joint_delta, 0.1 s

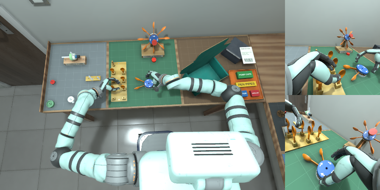R joints 72 30 -68 97 60 -65 94, 498 87 51, -13 37 -92, 95 32 0, 66, tips 13 0 105, 18 78 106, 3 79 106. L joints 9 68 -9 109 115 -41 34, 470 276 89, -1 -82 -57, -100 0 2, 22, tips 13 -22 104, 18 -56 105, 3 -56 105. Torso joints 225. Base. Camera 161 147 967, 27 -1 -96, -5 -100 0

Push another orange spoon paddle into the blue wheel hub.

R500502500494508514479501t500500500i500499500m500500500 L500500500500500500500501t500500500i500500500 B500500500
